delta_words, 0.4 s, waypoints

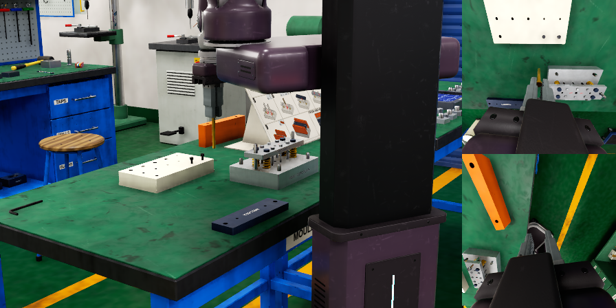R 491 308 1796, 0 100 1, 96 1 -27, 26. L -49 303 1624, -1 100 0, 72 1 69, 11. Base. Camera 487, 0 25 97, 100 2 0

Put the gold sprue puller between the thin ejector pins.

R right 0 L right 156 up 16 away 52 ccw 10 tipright 1 close 11 B500500500
